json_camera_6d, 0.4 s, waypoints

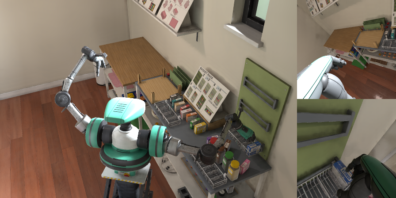R 674 264 1863, 26 62 74, 77 32 -55, 32, tips 15 15 124, 15 79 126, 6 43 74, -10 40 66, -22 39 60. L -330 -197 1902, 4 80 60, -23 59 -78, 96, tips 15 12 123, 21 -106 124, 4 -106 125, -13 -107 122, -28 -104 102. Base. Camera 1543, -4 -80 -60
{"right": {"position": [0.674, 0.264, 1.863], "rotation": [0.578, -0.716, 0.392, 0.772, 0.324, -0.547], "gripper": 0.032, "thumb": [0.015, 0.015, 0.124], "index": [0.015, 0.079, 0.126], "middle": [0.006, 0.043, 0.074], "ring": [-0.010, 0.040, 0.066], "little": [-0.022, 0.039, 0.060]}, "left": {"position": [-0.330, -0.197, 1.902], "rotation": [0.973, 0.103, -0.204, -0.225, 0.590, -0.775], "gripper": 0.096, "thumb": [0.015, 0.012, 0.123], "index": [0.021, -0.106, 0.124], "middle": [0.004, -0.106, 0.125], "ring": [-0.013, -0.107, 0.122], "little": [-0.028, -0.104, 0.102]}, "base": [0.000, 0.000, 0.000]}

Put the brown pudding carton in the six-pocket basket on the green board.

{"right": {"position": [0.655, 0.262, 1.876], "rotation": [0.359, -0.759, 0.544, 0.919, 0.184, -0.349], "gripper": 0.032, "thumb": [0.015, 0.015, 0.124], "index": [0.016, 0.080, 0.126], "middle": [0.006, 0.044, 0.074], "ring": [-0.010, 0.040, 0.066], "little": [-0.022, 0.040, 0.059]}, "left": {"position": [-0.330, -0.197, 1.902], "rotation": [0.973, 0.104, -0.204, -0.226, 0.590, -0.775], "gripper": 0.096, "thumb": [0.015, 0.012, 0.123], "index": [0.021, -0.106, 0.124], "middle": [0.004, -0.106, 0.125], "ring": [-0.013, -0.107, 0.122], "little": [-0.028, -0.104, 0.102]}, "base": [0.000, 0.000, 0.000]}
